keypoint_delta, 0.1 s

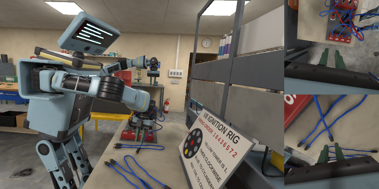R 4 383 735, -13 95 -27, 90 0 -44, 21. L 101 104 1252, -3 96 -26, -99 1 14, 21. Base. Camera 455, 1 16 99, 100 -5 0

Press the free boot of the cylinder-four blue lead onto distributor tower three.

R500516500502500499502500500 L500500500 B500500500
